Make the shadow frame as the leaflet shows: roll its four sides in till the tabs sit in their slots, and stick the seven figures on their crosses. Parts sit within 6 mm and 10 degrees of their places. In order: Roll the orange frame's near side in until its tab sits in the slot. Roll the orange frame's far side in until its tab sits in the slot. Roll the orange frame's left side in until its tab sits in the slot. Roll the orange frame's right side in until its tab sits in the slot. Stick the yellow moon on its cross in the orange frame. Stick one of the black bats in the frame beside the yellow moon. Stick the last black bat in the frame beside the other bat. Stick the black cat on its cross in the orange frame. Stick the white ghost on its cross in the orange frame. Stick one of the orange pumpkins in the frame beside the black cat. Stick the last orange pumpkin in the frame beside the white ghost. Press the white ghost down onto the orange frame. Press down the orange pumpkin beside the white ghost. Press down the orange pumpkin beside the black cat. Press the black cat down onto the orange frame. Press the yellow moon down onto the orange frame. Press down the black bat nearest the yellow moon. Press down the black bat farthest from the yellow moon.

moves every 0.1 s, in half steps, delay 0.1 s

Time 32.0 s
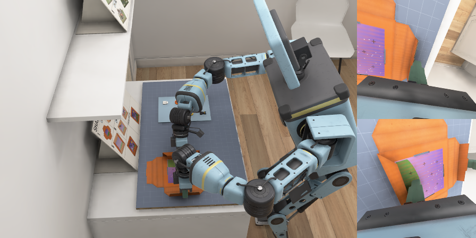C544 R498813508502590457505457410000e537753596 L501811466500599487505487401000e559751421

L497472514513500501500
L495474526513500501500
L496476532515500500500e500488500
L495480535515500500500
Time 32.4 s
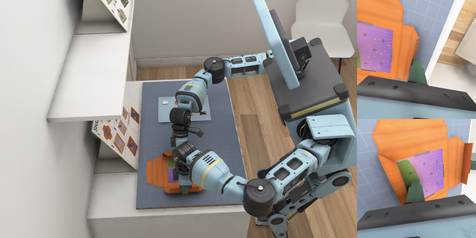C544 R498813508502590457505457410000e537753596 L501805469500600495505495400000e559749421

L495486535513500499500
L495494536511500500500
L496502532
L496510523
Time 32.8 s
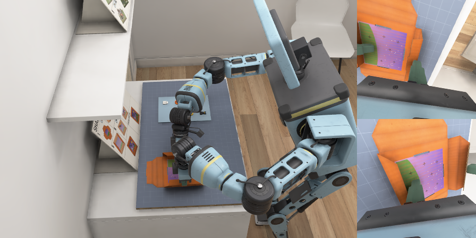C544 R498813508502590457505457410000e537753596 L500802476499600503506503400000e558749422

L496522517
L496534512497502499500
L497548510499502498500
L497556508504500498500
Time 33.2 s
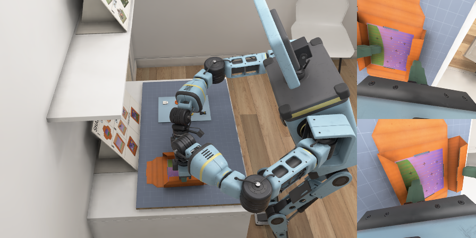C544 R498813508501590457506457410000e537753596 L500804480499600503505503400000e556750424

L496540502
L497520497
hold
hold
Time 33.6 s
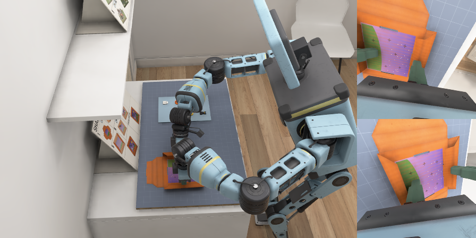C544 R498813508501590457505457410000e537753596 L500809480499600505505505400000e556752424

L498518494
L498522494
L498522496
hold
